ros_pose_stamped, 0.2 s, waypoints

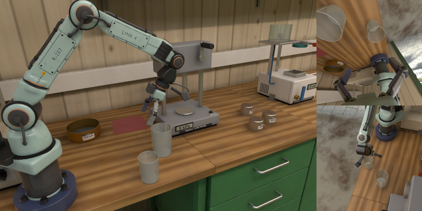R 220 -238 202, -28 41 -87, -82 -57 0, 92. Camera -364 -526 510, 85 35 -38, 36 -93 -5
pose: {position: {x: 0.2200, y: -0.2379, z: 0.2019}, orientation: {x: -0.858, y: 0.446, z: 0.224, w: 0.119}}
gripper: {position: 0.0920}

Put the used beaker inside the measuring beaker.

pose: {position: {x: 0.1956, y: -0.2664, z: 0.1509}, orientation: {x: -0.779, y: 0.540, z: 0.261, w: 0.184}}
